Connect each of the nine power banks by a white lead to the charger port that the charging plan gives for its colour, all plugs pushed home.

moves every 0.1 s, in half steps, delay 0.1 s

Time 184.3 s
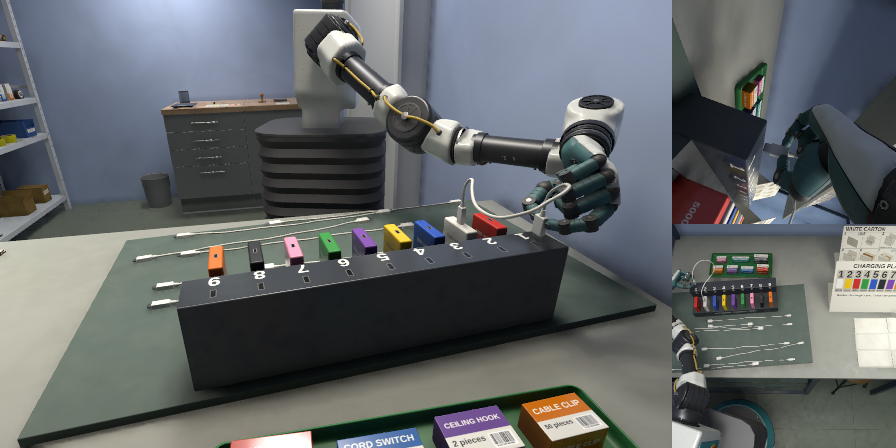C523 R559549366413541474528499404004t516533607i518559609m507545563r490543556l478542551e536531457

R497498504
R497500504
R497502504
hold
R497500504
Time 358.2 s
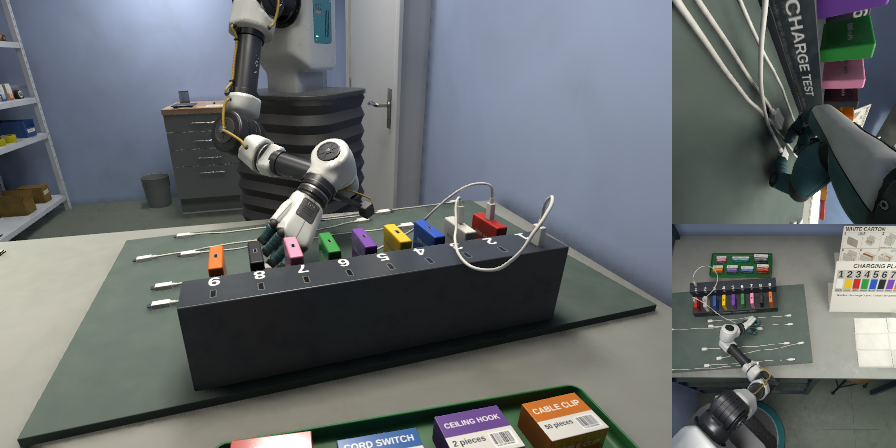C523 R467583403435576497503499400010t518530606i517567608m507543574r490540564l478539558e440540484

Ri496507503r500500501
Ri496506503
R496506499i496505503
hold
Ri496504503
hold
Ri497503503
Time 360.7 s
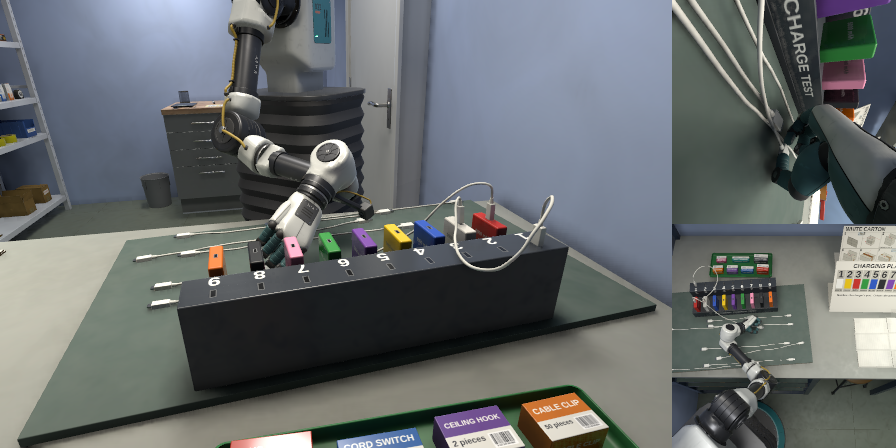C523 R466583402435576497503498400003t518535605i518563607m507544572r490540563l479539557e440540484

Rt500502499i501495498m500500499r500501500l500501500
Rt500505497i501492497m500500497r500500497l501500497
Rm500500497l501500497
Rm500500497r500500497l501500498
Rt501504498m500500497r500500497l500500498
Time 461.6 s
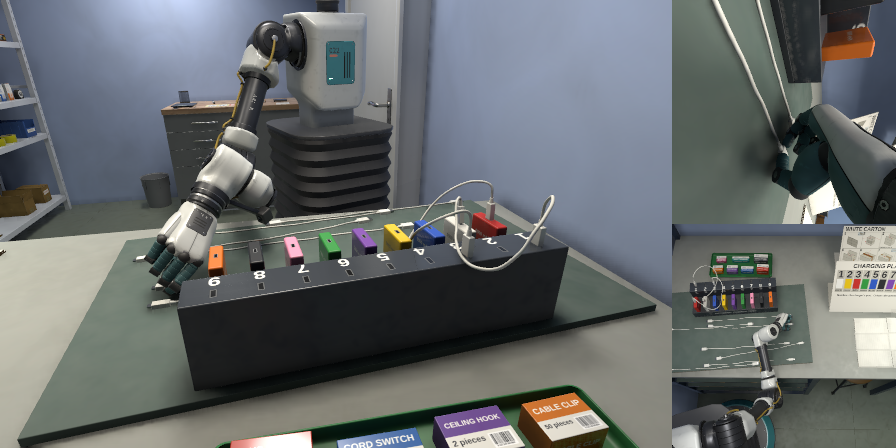C523 R426583389437576482526500404001t517535607i519559608m507544574r490540566l479539560e431560496

Rt501504497i501495497m500500497r500500497l501500497
Rt501507496i501493496
Rt501506497m500500497r500500497l501500497
Rt501507497i501493497m500500497r500500497l501500497
Rm500500497
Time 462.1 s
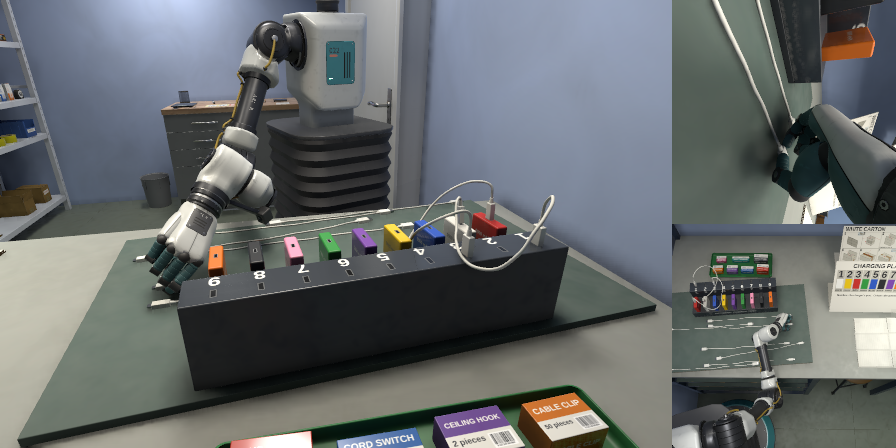C523 R426583389437576483526500404001t517534606i518558607m507544570r491540562l479539556e431560496

Rm500500497r500500497l500500498
Rm500500497r500500497l500500498
hold
Rm500500497r499501498l500501498
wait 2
R500492502m500501498r500501499l500501499
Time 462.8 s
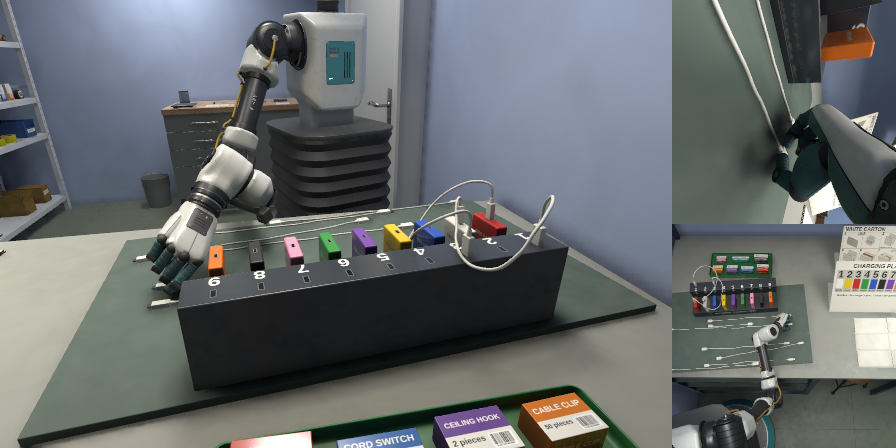C523 R426583389437576483526500404001t517534606i518557607m507544564r490540558l479540552e431560496

R500488502
R500482502
R502480502r500501499l500501499
R502484502
R502490502
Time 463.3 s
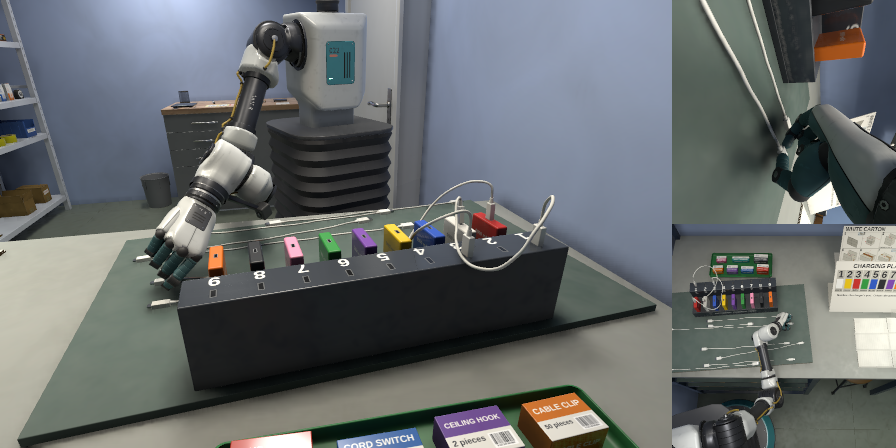C523 R426581389437576482527500404002t518534606i518557607m507545563r490541557l478542551e430560496

Rr499502499
hold
hold
Rt501514493i502488493m500500501r500500501l501500501
Rt502521487i504481487
Rt503523485i504479485
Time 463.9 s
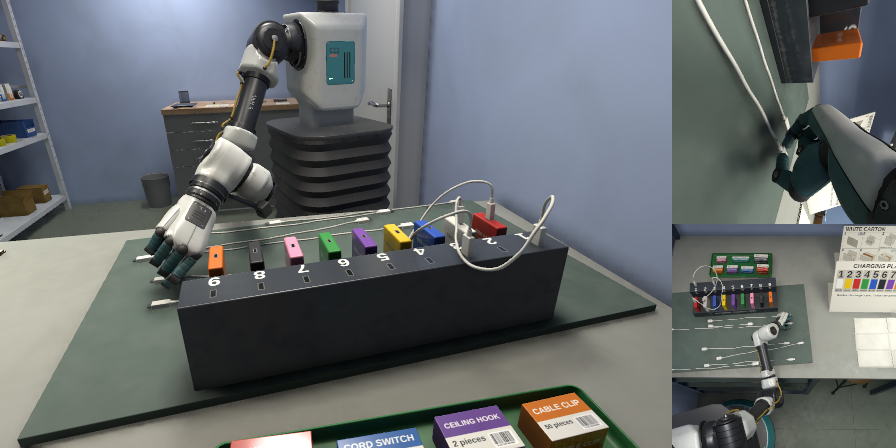C523 R426580389437576483526500404001t517535606i520557608m507545563r490543556l478542551e430560496

Rt503523485i503478484r500500499
Rt504524484m500500499l500500499
hold
Rt504520487i504481486r500501499
R502500502t503517489i503483488
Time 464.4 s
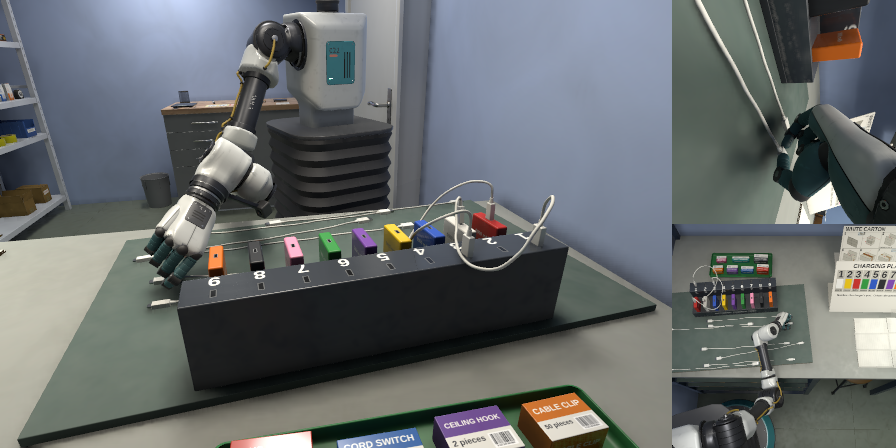C523 R426580389437576483526500404001t517535607i519557609m507545563r490543556l478542551e430560496

R502508502
R500512502
R499510504
R502504502t501509495i501491495
Rt500500501i500499500
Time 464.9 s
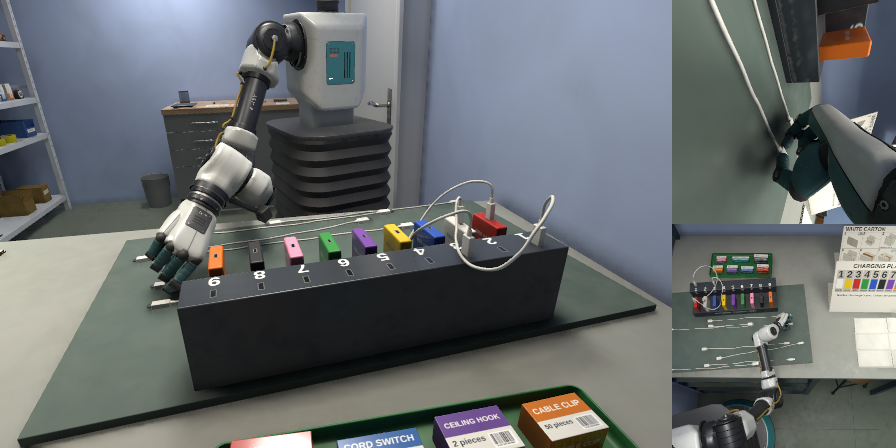C523 R426583389437576483526500404001t517535607i519557608m507545563r490543556l478542551e431560496

Rt500498500i500502500
Rt500496500i500505500
Rt501494499i500507499m500499503r500499502l500499501
Rm500499506r500496504l501497503
Rt500499500i499502500r500499505l500499504
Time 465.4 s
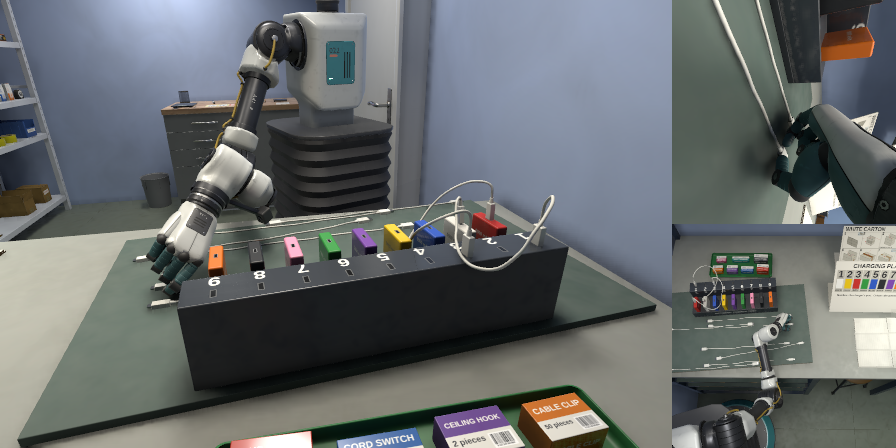C523 R426583389437576483526500404008t517530607i518563608m507544564r490543557l478541551e431560496

Rt500501500i499500500m500500506r500499503l500499503
Rm500500506r500500506l500501504
Rl501499505
Rr500499505
Rr500500502
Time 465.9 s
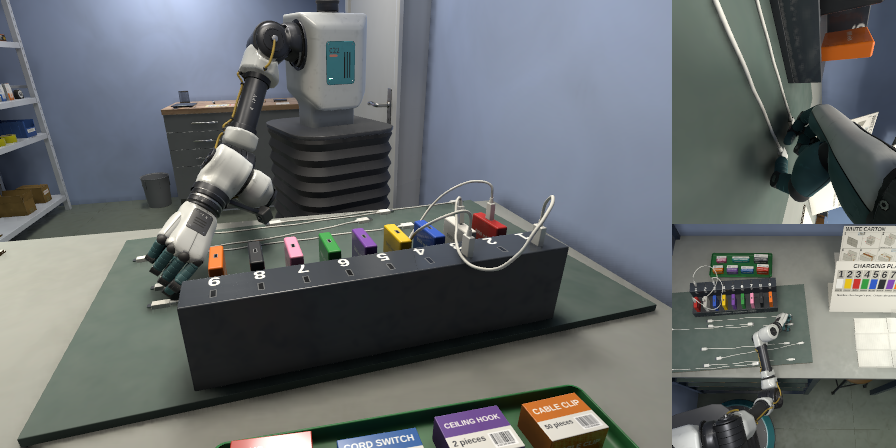C523 R426583389437576483526500404008t517530606i518564608m507543573r490540565l479539558e431560496

hold
R500494502
R498480502500500498500
R496468501501500492500
R492464499503502482500
R491466496506502471500
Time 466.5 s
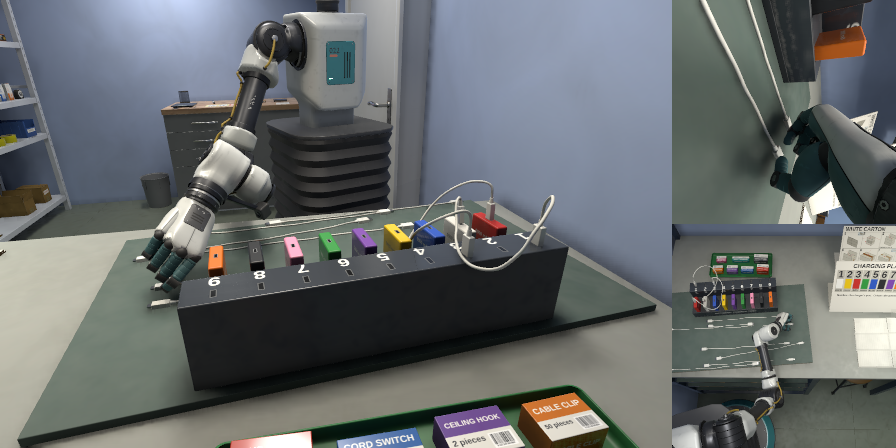C523 R425580389440578483526500404008t517530606i518564608m507544574r490540566l479539559e427558495

R493464497507502463500
R496462499509500461500
R501464504511500465500
R505466505510498469500
R507472507508498477500
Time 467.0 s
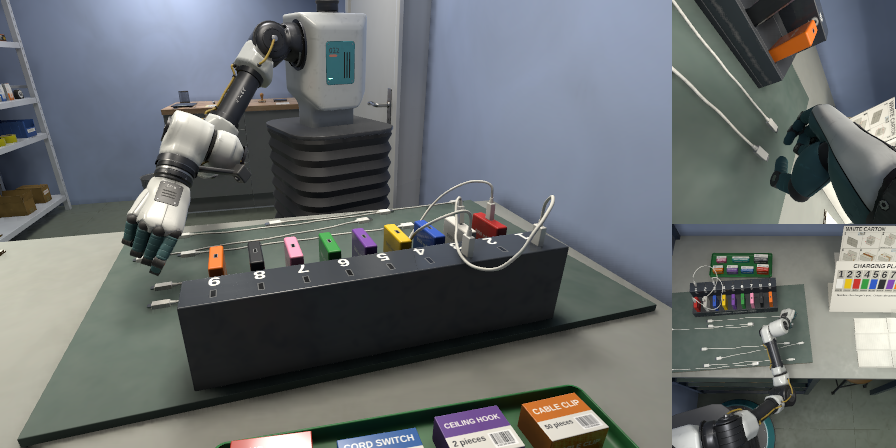C523 R425573389465593490525499403008t517530606i518564608m507544574r490540566l479539559e414548491

R507476507507498485500
R505486505504500491500
R504492503
hold
hold
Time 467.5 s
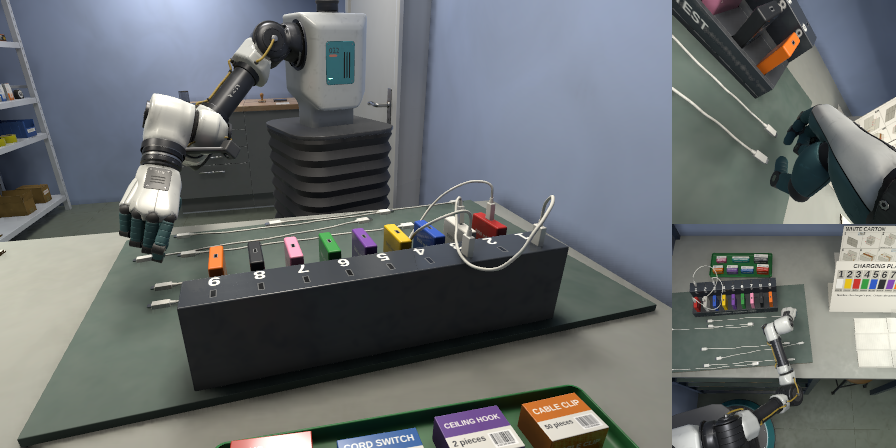C523 R427570390475597493526500403008t517530606i518564608m507544574r490540566l479539559e410545490

hold
R502500502497498507500
R502506502495498513500
R503514505492498521500
R504518503489498524500
R504522503488498530500
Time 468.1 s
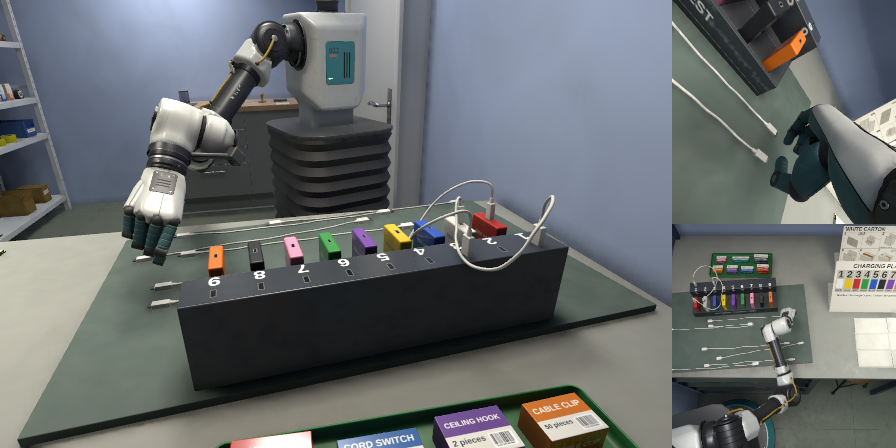C523 R426572390465593489527499404008t517530606i518564608m507544574r490540566l479539559e415550492

R502522502486498532500
R501524504486498532500
R501524504486498532500
R502526502489498524500
R504526503493498517500
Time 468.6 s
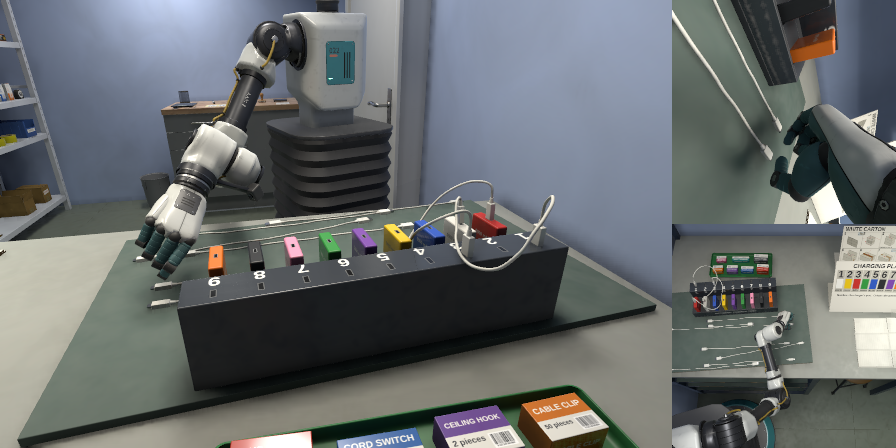C523 R426578389443579479530496405008t517530606i518564608m507544574r490540566l479539559e425559497

R502522502496500509500
R502516502
R502510502
R502506502
hold
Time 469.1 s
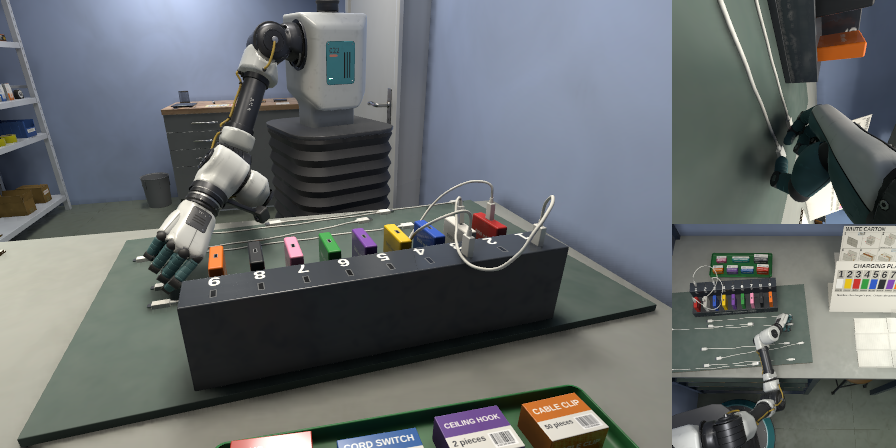C523 R426583389438575477530496405008t517530606i518564608m507544574r490540566l479539559e428561499

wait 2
Rt500502499i500498499
R502494502t501506498i501494497m500500498r500500498l500500499
Rt501510496i502490495m500500497r500500497l500500497
Rt501511495i502490495m500500497l501500497
Rt499497501i499503502m499500502r500500502l500500501
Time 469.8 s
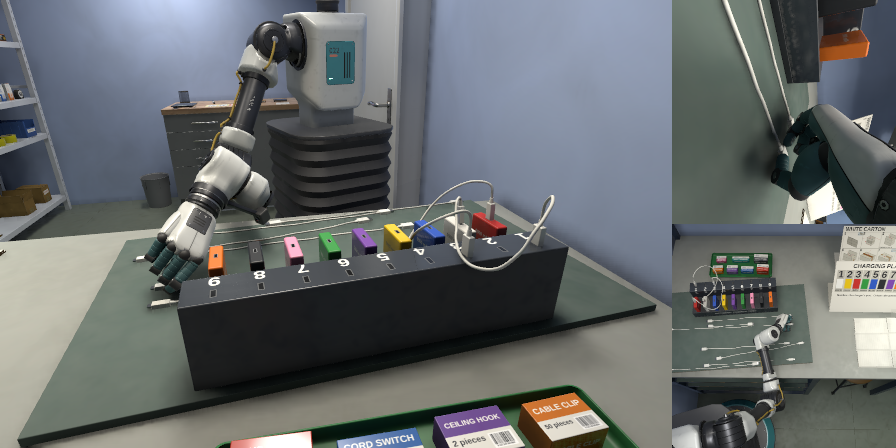C523 R426583389438575477530496405001t518535605i519559606m507544571r490540564l479539558e428561499

Rt500496502i499504503m499500502r500500502l500500502
Ri499505503
Ri500503501m500500501r500500501l500500501
Rt500504500i501495500m500500501
Rt500505500
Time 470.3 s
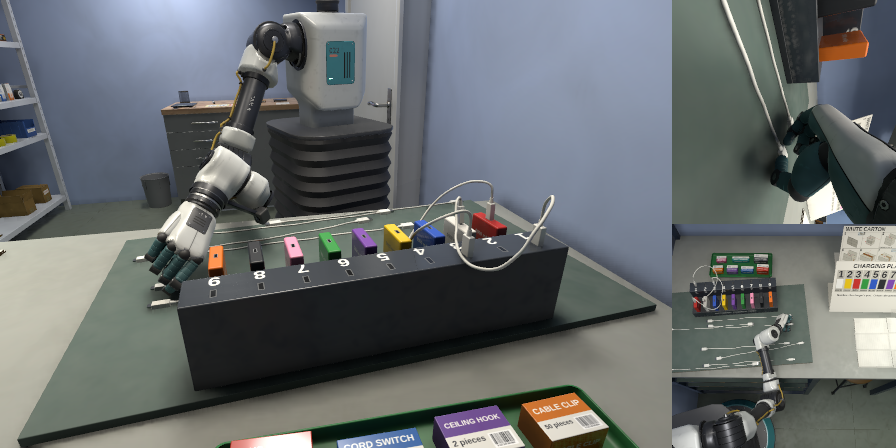C523 R426583389438575477530496405007t518531607i518563608m506543573r490540566l478539559e428561499

hold
Rt500501500i500499499
R500496502t500500498i500497498r500500499
Rt501503497i501494496m500500497r500500497l501501498
Rt500506496i501492496
